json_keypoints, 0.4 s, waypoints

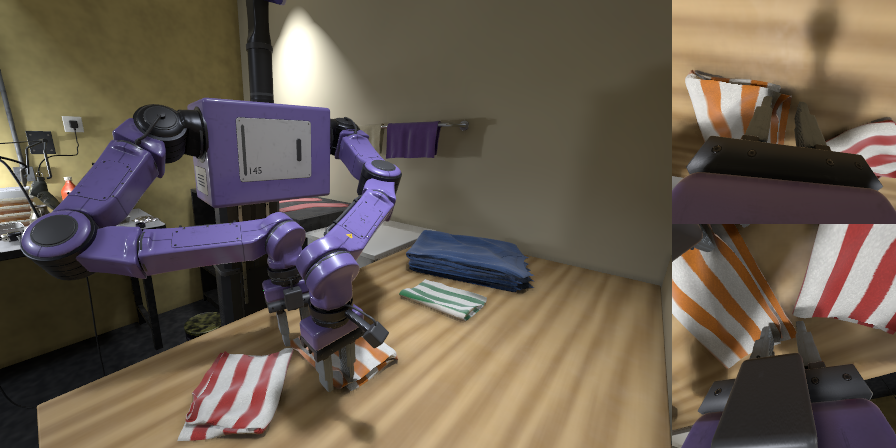R 379 -86 851, 9 8 -99, -25 -96 -10, 34. L 511 -80 846, -4 12 -99, 0 -99 -12, 34. Base. Camera 865 -340 1230, -78 57 -26, 58 81 1
{"right": {"points": [367.8, -96.2, 969.9, 385.9, -60.4, 853.6, 372.2, -112.4, 848.0]}, "left": {"points": [515.8, -94.7, 964.8, 510.9, -107.2, 842.5, 511.0, -53.3, 849.0]}, "base": [0.0, 0.0, 0.000]}

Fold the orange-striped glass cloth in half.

{"right": {"points": [367.4, -97.5, 956.6, 386.1, -61.7, 840.4, 372.6, -113.7, 834.8]}, "left": {"points": [515.7, -98.9, 955.3, 510.9, -111.6, 833.0, 511.0, -57.7, 839.5]}}
